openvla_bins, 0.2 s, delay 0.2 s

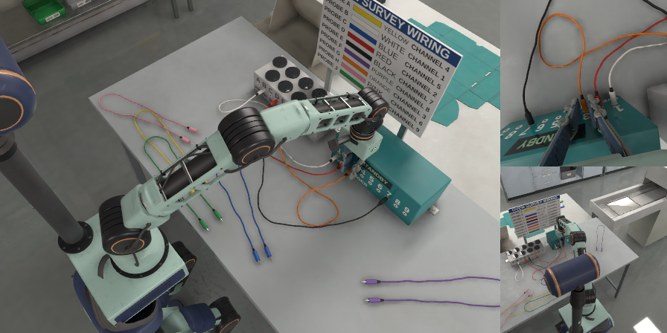R 290 8 1275, 2 55 84, -63 -64 44, 19. Base. Camera 1134, -2 -55 -84

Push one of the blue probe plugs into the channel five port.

103 141 109 128 142 148 45 128 128 128
